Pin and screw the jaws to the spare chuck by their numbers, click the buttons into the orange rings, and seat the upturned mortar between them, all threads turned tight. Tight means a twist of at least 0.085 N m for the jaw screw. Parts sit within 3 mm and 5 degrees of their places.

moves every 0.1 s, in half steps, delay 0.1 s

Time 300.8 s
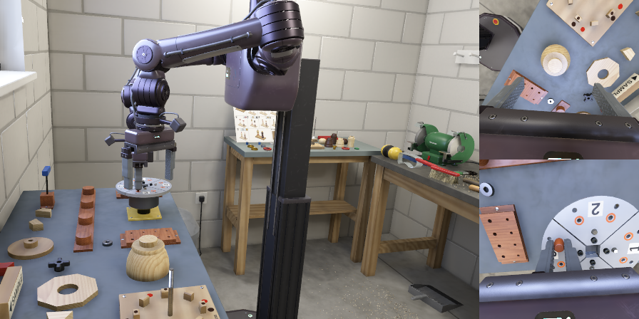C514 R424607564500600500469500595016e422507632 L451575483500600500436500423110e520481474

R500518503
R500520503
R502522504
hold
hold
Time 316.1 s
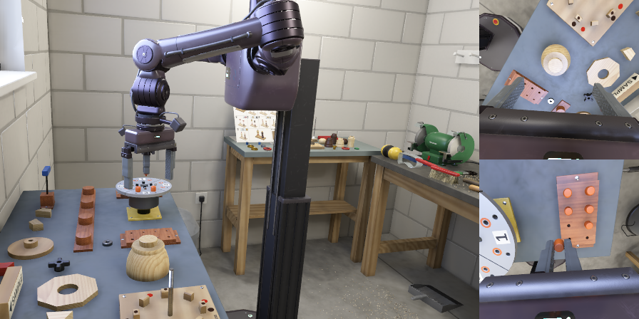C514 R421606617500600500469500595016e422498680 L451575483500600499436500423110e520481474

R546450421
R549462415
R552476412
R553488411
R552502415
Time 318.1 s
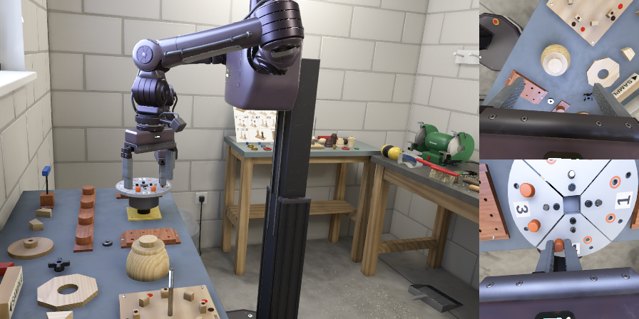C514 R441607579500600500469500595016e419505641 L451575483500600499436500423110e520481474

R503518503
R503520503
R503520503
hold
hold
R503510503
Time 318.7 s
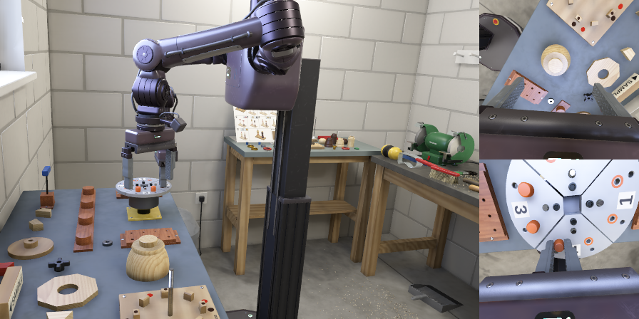C514 R442608579499600500469500595016e420506641 L451575483500600499436500423110e519481474

R503506503
R503502503
R503498503
hold
R503496503
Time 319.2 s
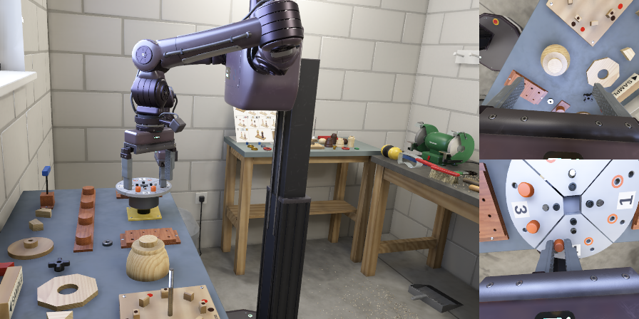C514 R442608579500600500469500595016e420506641 L450576483500600500436500423110e520481474

hold
hold
R503496503500500500512
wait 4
R500498503
R500492503
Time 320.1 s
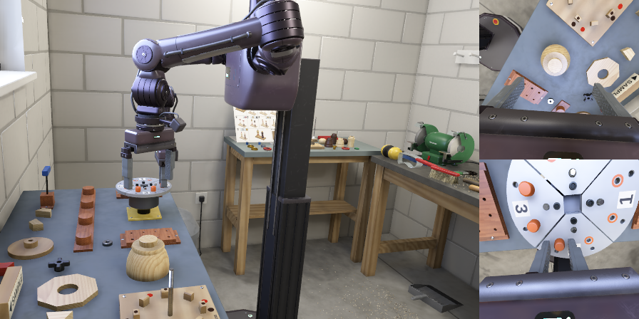C514 R442608579500600500469500595028e419506641 L450575483500600500436500423110e520481474

R500476503
R495464512
R488464529
R478472552
R465482576
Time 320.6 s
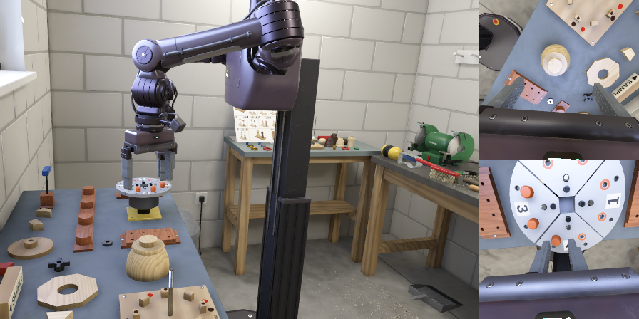C514 R440602581500600500469500595028e418502645 L450576482500600500436500423110e520481474

R457492590
R457504593
R457512590
R456516589e515488583
R457522587
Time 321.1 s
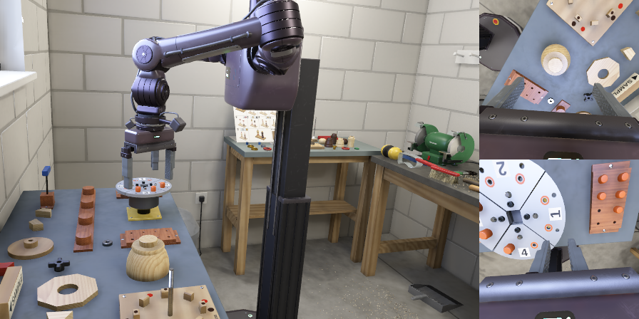C514 R427601607500600500469500595028e420497674 L450575483500600500436500423110e520481474

R457530587
R460540585
R462548582
R466554571
R473558554
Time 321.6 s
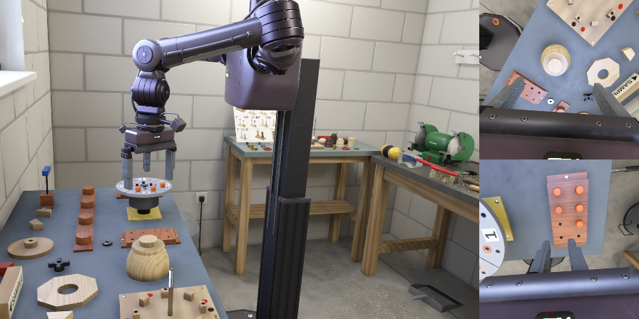C514 R416612629500600500469500595028e426500690 L450575483500600500436500423110e520481474

R484556536
R493544517e497518489
R499526504e494508486
R501510501
hold
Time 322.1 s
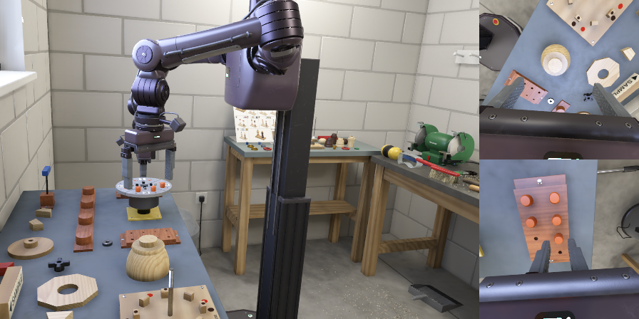C514 R412624635500600500469500595028e426504689 L450575483500600499436500423110e520481474

R503498503
hold
R501504501
R501514501
R501520501e501522496
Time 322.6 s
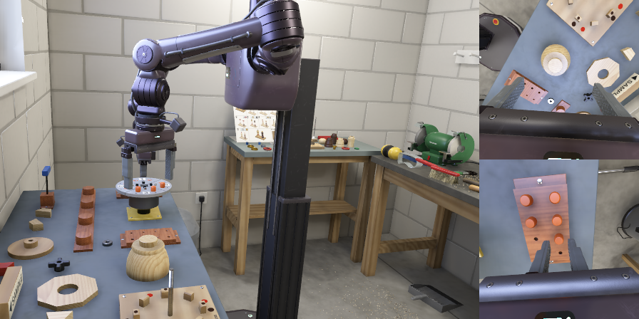C514 R412624635500600500469500595028e426504689 L450575483500600499436500423110e520481474

R501524501e504528498
R503522503e501522493
R501514501e498512490
R501508501e500510494
Re500504497
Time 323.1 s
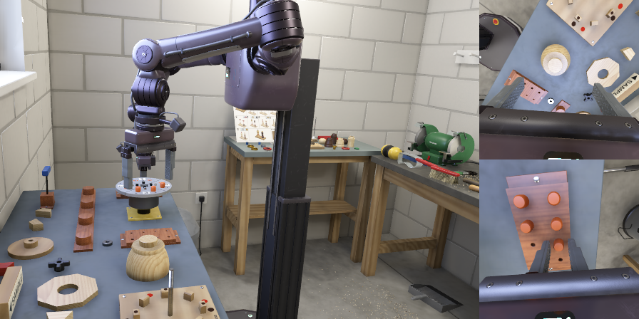C514 R412630636500600500469500595028e427509689 L450575483500600499436500423110e520481474

hold
hold
hold
R501498501500500500472
hold
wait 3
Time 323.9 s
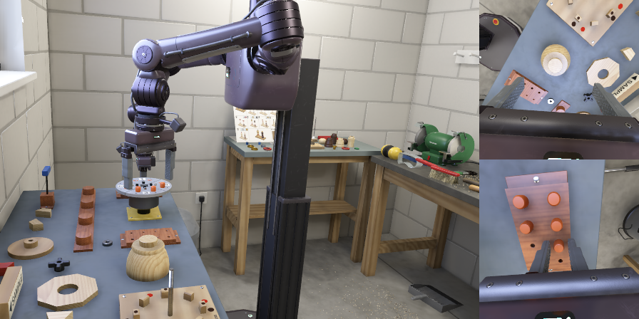C514 R412630636500600500469500595024e427509689 L450575483500600500436500423110e520481474

hold
hold
hold
R501490501
R501474501
R505456494
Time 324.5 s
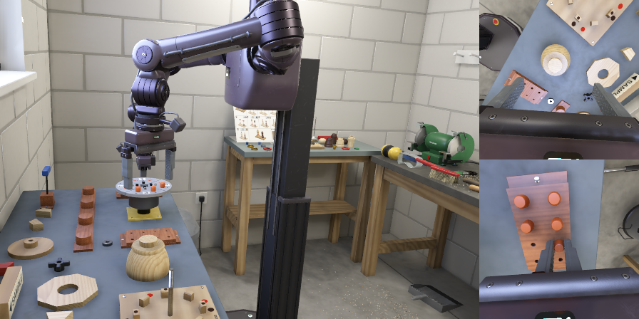C514 R412628635500600500469500595016e427508690 L450575483500600500436500423110e520481474

R515440484
R523432465
R532432449
R539434435
R543442428e474484450
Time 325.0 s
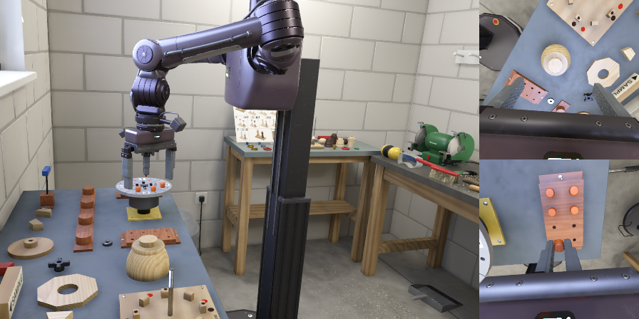C514 R419610624499600500469500595016e425502688 L450575483500600499436500423110e520481474

R545450425e472488438
R546456421e473492428
R548464419e475494419
R549472418
R547488424
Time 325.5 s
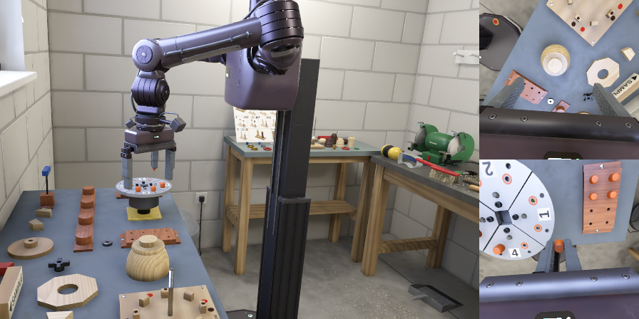C514 R430600604499600500469500595016e420500672 L450575483500600500436500423110e520481474

R539506435
R527520455
R517528478
R507524495
R501512501
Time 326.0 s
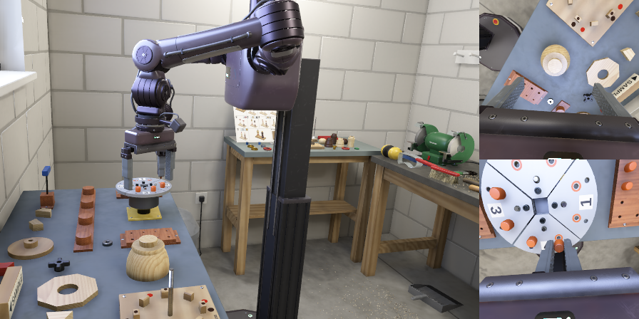C514 R438604590500600500469500595016e418505655 L450576483500600500436500423110e520481474

hold
hold
hold
R501504501
R500510503
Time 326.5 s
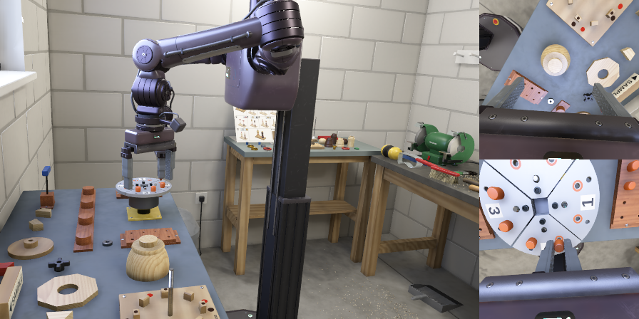C514 R438604590500600500469500595016e418505655 L450575483500600500436500423110e520481474

R502512504
R502510504
R503510503
R501512501
R501514501
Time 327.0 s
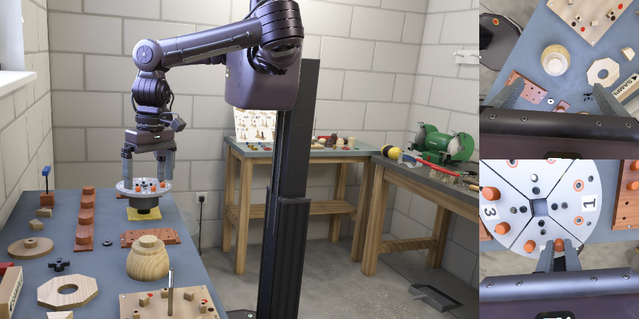C514 R438607590500600500469500595016e418507654 L451575483500600500436500423110e520481474

R501518501
R501520501
R501522501
hold
hold
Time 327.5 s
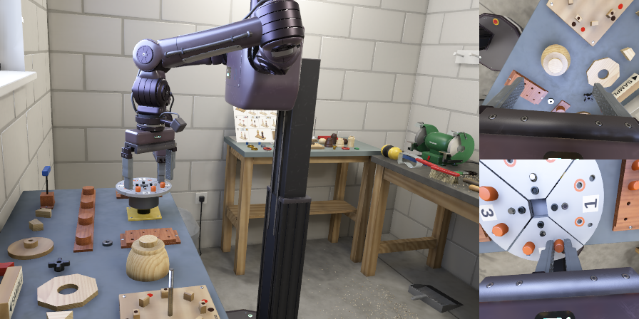C514 R438609590500600500469500595016e419508654 L451575483500600499436500423110e519481474

R501510501
R501504501
R501500501
R501496501
hold
hold
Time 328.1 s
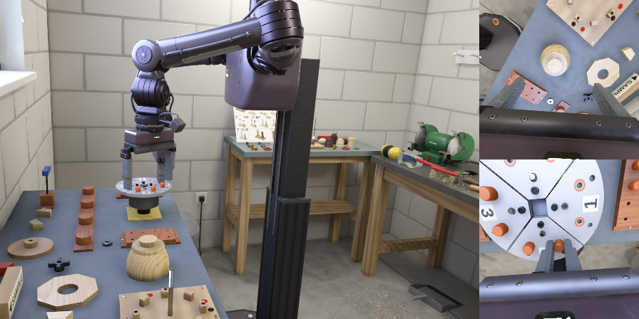C514 R438609590500600500469500595016e419508654 L450576483500600500436500423110e519481474

R501496501500500500512
hold
hold
hold
hold
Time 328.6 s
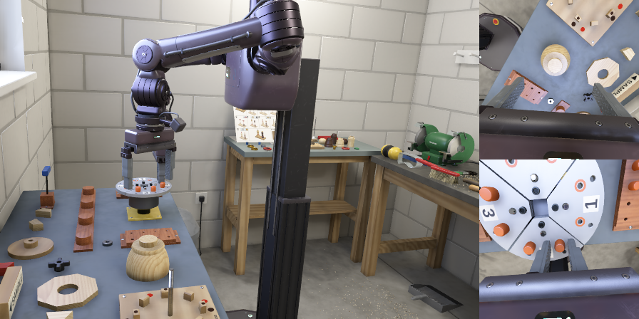C514 R438608590500600500469499595028e419508654 L450575483500600500436500423110e520481474

hold
R502490504
R502472504
R491462513
R476462530
R458472551
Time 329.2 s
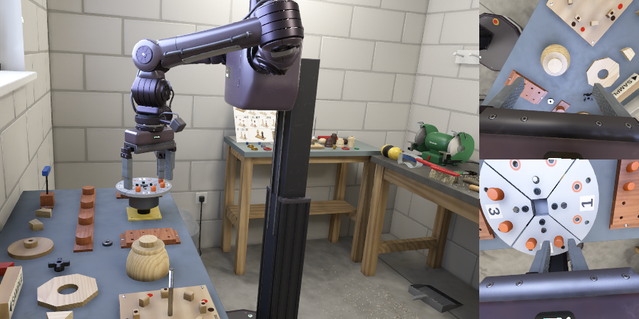C514 R437603591500600501469499595028e418505656 L450575483500600500436500423110e520481474

R440488570e504472573
R431506578
R430520579
R433536575
R439552569
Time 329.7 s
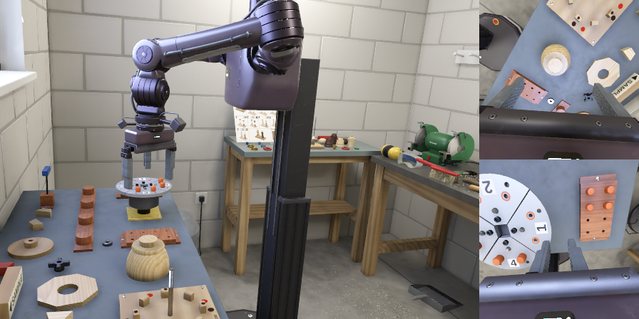C514 R420602609500600500469500595028e420500675 L450575483500600500436500423110e520481474

R449566557
R464574540499500501500
R479568527
R491552513
R499532504
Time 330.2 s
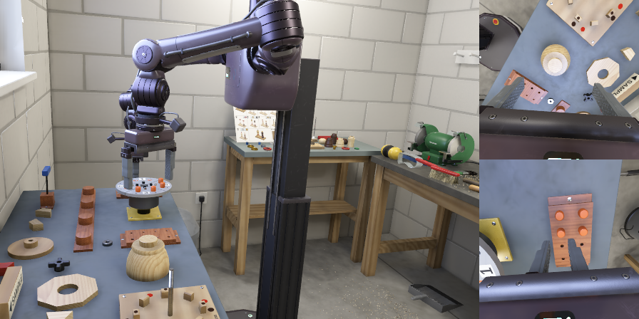C514 R408621622500600500469500595028e423508680 L450575483500600500436500423110e520481474

R501512501
hold
hold
hold
R501508501
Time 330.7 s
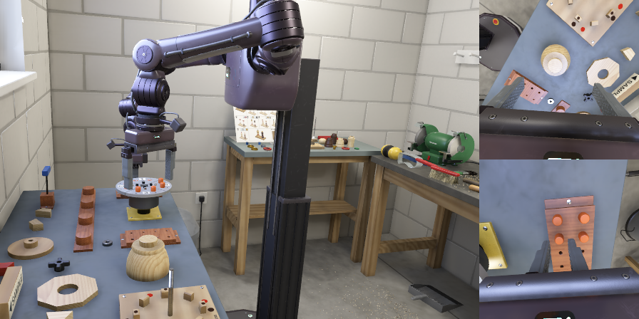C514 R407624622500600500469500595028e423509680 L450575483500600500436500423110e520481474

R501518501e496506486
R503524503
R501522501
R502518504
R501512501
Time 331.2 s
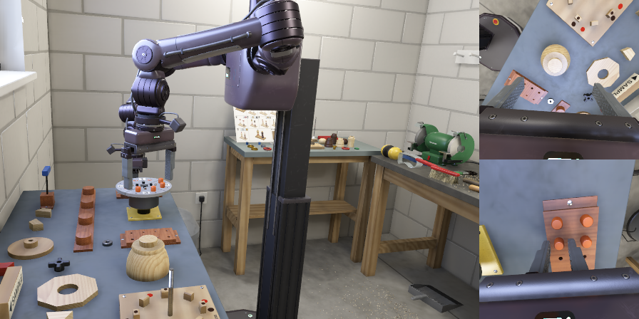C514 R407629622500600500469500595028e423511678 L450575483500600500436500423110e520481474

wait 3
R501498501500500500472
hold
hold
R502500504
hold
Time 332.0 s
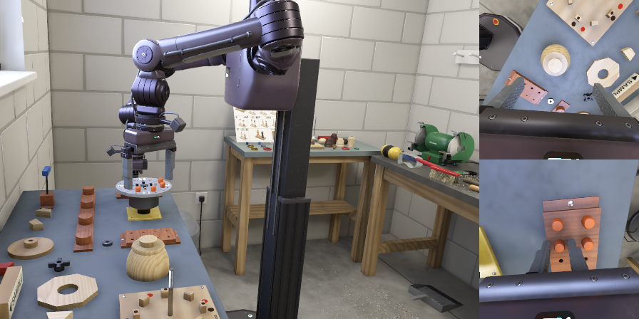C514 R407630622500600500469500595028e423512677 L450575483500600500436500423110e520481474

hold
hold
hold
R501490501
R501476501
R503456500
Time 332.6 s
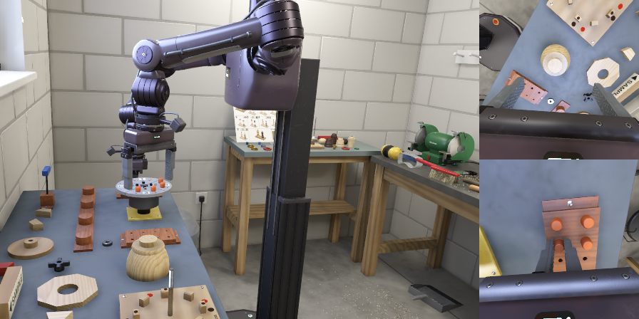C514 R407629622500600500469500595016e423511677 L450575483500600500436500423110e520481474

R507438495
R515426486
R524420470
R533422457e489466482
R541432448
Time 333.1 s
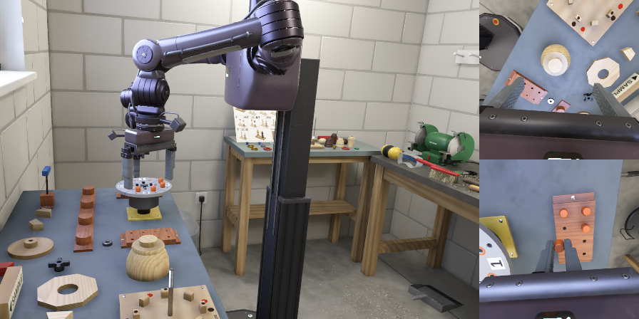C514 R411610617499600500469500595016e422502680 L450575483500600499436500423110e520481474

R548446441
R551458433
R550478435
R542502447
R532518464
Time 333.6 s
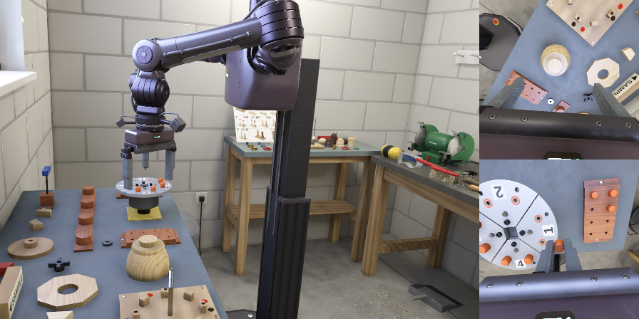C514 R424599600500600500469500595016e418501666 L450575483500600500436500423110e520481474

R516526482
R507522495
R503510503
hold
hold
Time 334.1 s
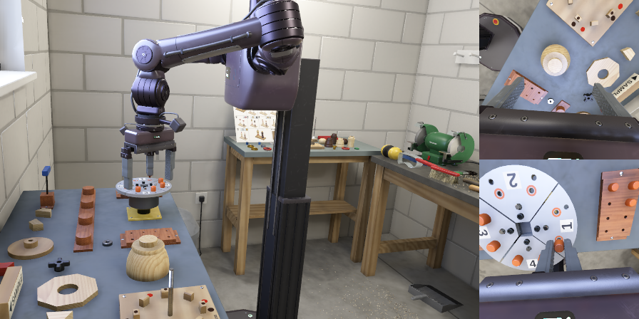C514 R427604596500600500469500595016e418504662 L450575483500600499436500423110e520481474

hold
R501504501
R501510501
R503512503
R502512504
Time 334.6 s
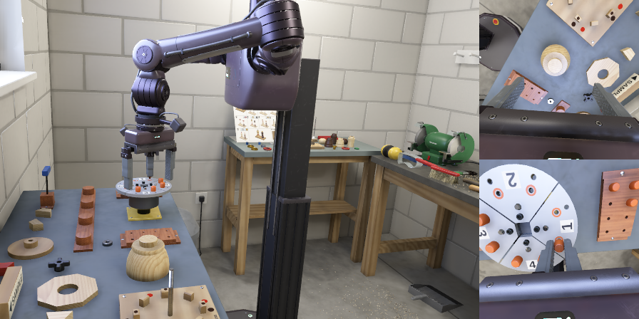C514 R427606596500600500469500595016e418505662 L450575483500600500436500423110e520481474

R500510503
R501512501
R501514501
R501518501e500504494
R500520503
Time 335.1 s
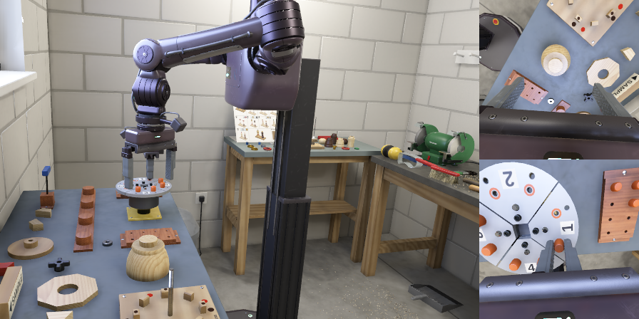C514 R427607596499600500469500595016e418506661 L451575483500600499436500423110e520481474

R500522503
hold
R503514503
R503510503
R503506503
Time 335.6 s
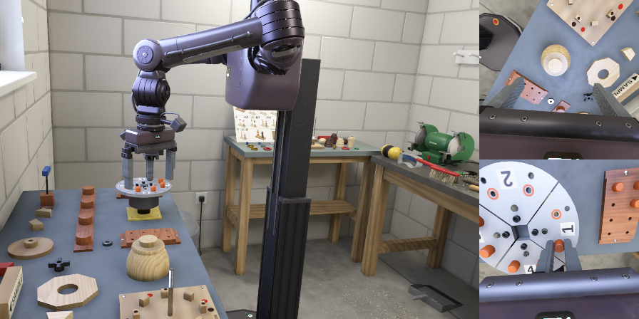C514 R427608596500600500469500595016e418506661 L451575483500600500436500423110e519481474

R503500503
R503496503
hold
hold
R503496503500500500513
hold
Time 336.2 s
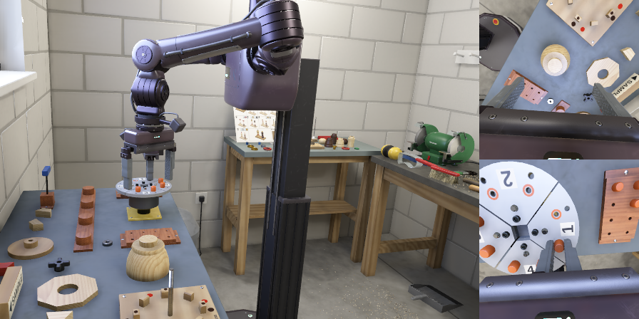C514 R427608596500600500469500595016e418506661 L450575483500600500436500423110e520481474

hold
hold
hold
hold
R500490503
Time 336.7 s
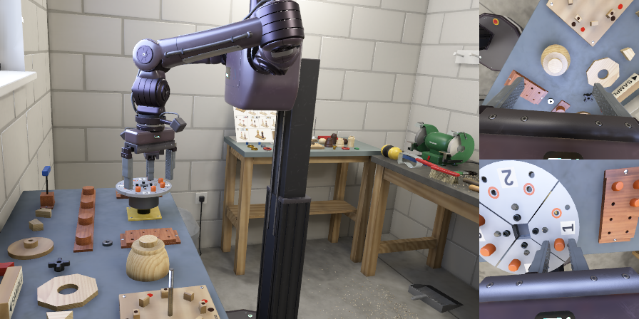C514 R427608596500600500469500595029e418505661 L451575483500600500436500423110e520481474

R500474503
R495468512
R486470528
R472482550
R459500573
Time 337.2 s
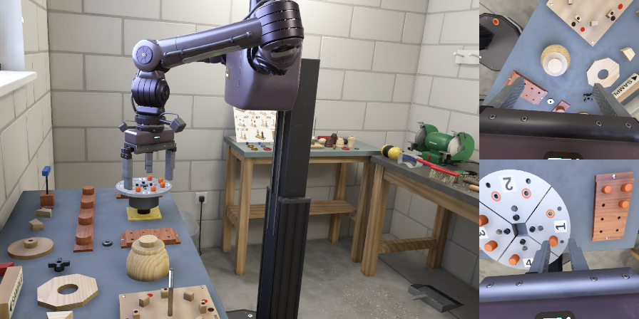C514 R424601601500600500469500595029e419501668 L451575482500600500436500423110e520481474

R451516585
R450528586e518496561
R451538585e519500554
R454546579e518510543
R460554569e514518529
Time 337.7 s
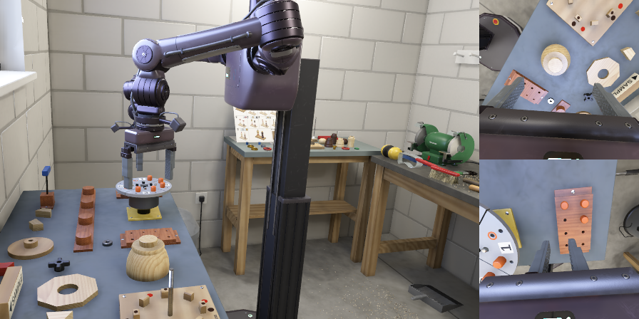C514 R411609622500600500469500595029e423500683 L450575483500600499436500423110e520481474

R468560557e509522514
R480556541e503520500
R490544520
R496528507
hold
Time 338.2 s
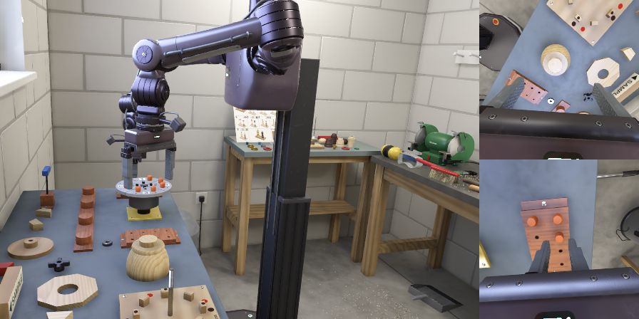C514 R404624633500600500469500595029e425506686 L450575483500600499436500423110e520481474

hold
hold
hold
R501510501
R501520501
R501524501
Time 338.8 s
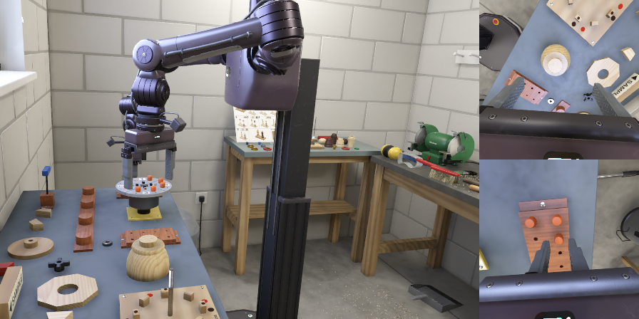C514 R404624633500600500469500595029e425507686 L450575483500600499436500423110e520481474

R501522501
R501518501
R504512501
hold
hold
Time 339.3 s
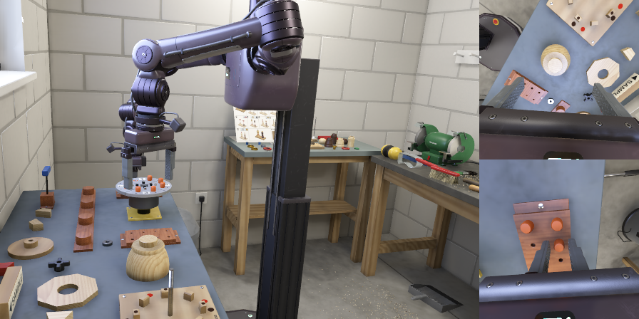C514 R404630633500600500469500595029e425510684 L450575483500600500436500423110e520481474

hold
R499498501500500500471
hold
R501500501
hold
hold
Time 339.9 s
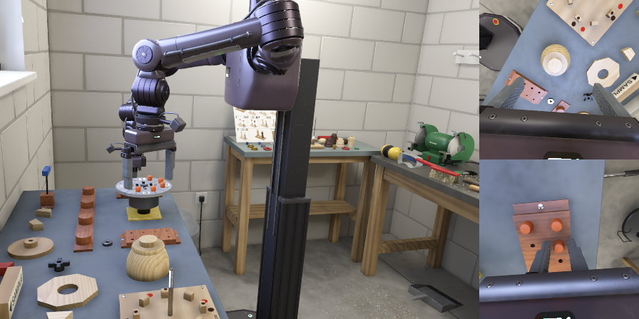C514 R404630633500600500469500595021e425510684 L450575483500600500436500423110e520481474

hold
R501490501
R501472501
R504452493
R510436477
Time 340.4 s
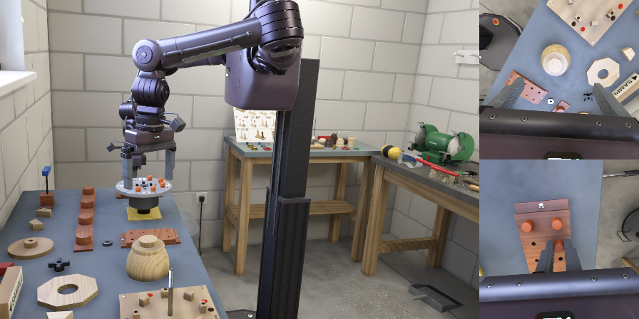C514 R404626632500600500469500595016e425507686 L450575483500600500436500423110e520481474

R516428455
R519428437
R521432425
R524438419e477478442
R528448415
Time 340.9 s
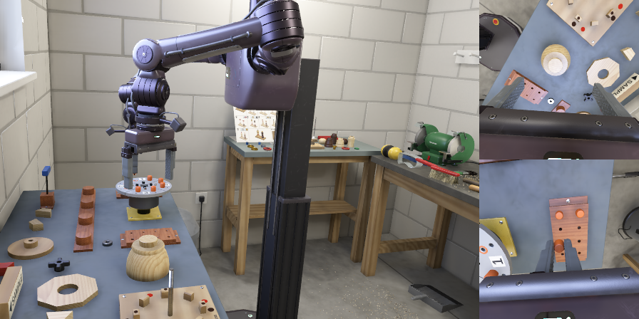C514 R408609619500600500469500595016e422502681 L450575483500600499436500423110e520481474

R527456412
R526472419
R521492431
R515512450
R510526474
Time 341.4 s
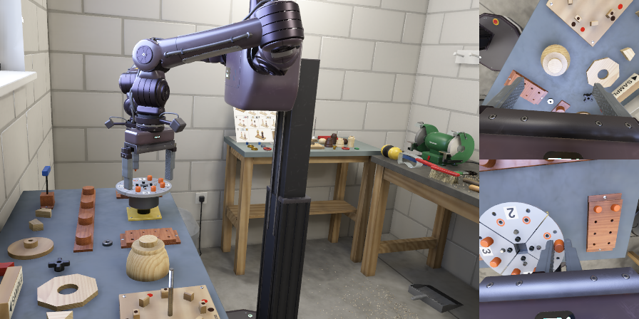C514 R415600594500600501469499595016e418501660 L451575483500600500436500423110e520481474

R504524493
hold
hold
hold
hold
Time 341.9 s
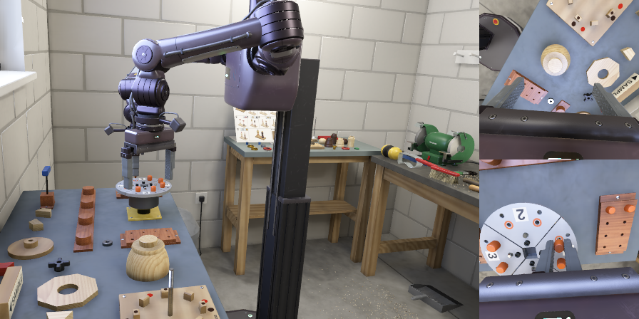C514 R415604592500600500469500595016e418503659 L450575483500600499436500423110e520481474

R503506503
R503512503
R502512504
R500510503
R501510501
